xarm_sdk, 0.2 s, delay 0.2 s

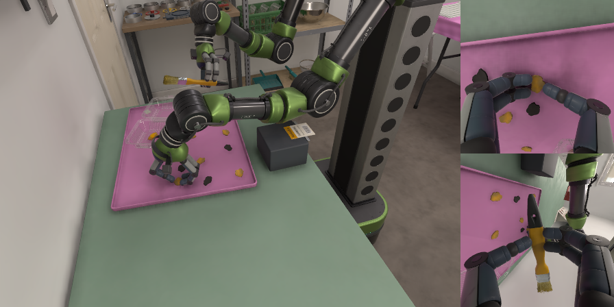R 549 73 998, 8 89 -45, -25 45 86, 15, tips 0 -16 129, 12 16 130, -12 16 130. L 702 303 843, 1 0 -100, 96 -29 1, 15, tips 0 16 128, 12 -15 130, -12 -16 130. Base. Camera 663 900 1411, -14 -75 -64, -97 25 -7
right.set_servo_cartesian([548.7, 72.8, 997.8, 117.6, 15.0, -177.7])
right.set_gripper_position(101)
right.move_thumb(0.0, -16.2, 128.5)
right.move_index(11.5, 16.0, 130.0)
right.move_middle(-11.5, 15.8, 130.3)
left.set_servo_cartesian([702.2, 303.1, 843.4, 179.5, -0.2, 73.4])
left.set_gripper_position(101)
left.move_thumb(0.0, 16.4, 128.3)
left.move_index(11.5, -15.5, 130.4)
left.move_middle(-11.5, -15.9, 130.4)
base.move(0.0, 0.0, 0.0)

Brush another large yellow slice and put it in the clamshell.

right.set_servo_cartesian([548.8, 73.1, 998.0, 117.6, 15.0, -177.7])
right.set_gripper_position(1)
right.move_thumb(0.0, -4.4, 121.8)
right.move_index(11.5, 5.8, 124.8)
right.move_middle(-11.5, 5.8, 124.3)
left.set_servo_cartesian([699.6, 302.9, 843.7, 180.0, -0.1, 73.3])
left.set_gripper_position(53)
left.move_thumb(0.0, 11.0, 129.5)
left.move_index(11.5, -15.6, 130.6)
left.move_middle(-11.5, -14.6, 130.6)
base.move(-0.2, 0.0, 0.0)
